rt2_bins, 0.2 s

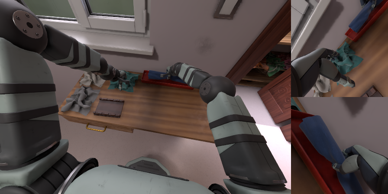R 717 -45 838, 7 2 -100, 97 21 8, 12, tips 14 28 104, 17 54 105, 3 52 105, -11 50 103. L 550 226 903, 1 -1 -100, -100 -1 -1, 81, tips 12 11 103, 18 -89 104, 4 -90 105, -11 -91 102. Base. Head 10 55. Camera 127 14 1410, 56 10 -82, 17 -98 0

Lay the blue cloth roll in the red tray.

0 128 128 120 128 128 128 255 128 128 128 128 128 128 128 128 128 128 128 128 128 128 128 128 128 128 0 128 128 128 128 128 128 128 128 128 128 128 128 128 128 128 128 128
